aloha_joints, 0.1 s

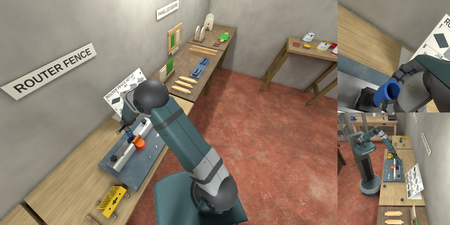R joints -36 47 101 5 4, 505 349 157, -17 -8 -98, 82 54 -18, 35, tips 15 21 124, 21 71 125, 4 72 125. Torso joints 830. Base. Camera 15 160 925, 62 -11 -78, -17 -99 0
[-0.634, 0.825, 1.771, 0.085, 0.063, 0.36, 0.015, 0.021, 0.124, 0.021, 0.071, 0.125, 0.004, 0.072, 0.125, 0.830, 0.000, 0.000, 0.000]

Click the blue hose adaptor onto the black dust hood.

[-0.635, 0.837, 1.771, 0.070, 0.063, 0.21, 0.018, 0.053, 0.114, 0.020, 0.050, 0.119, 0.005, 0.060, 0.121, 0.830, 0.000, 0.000, 0.000]
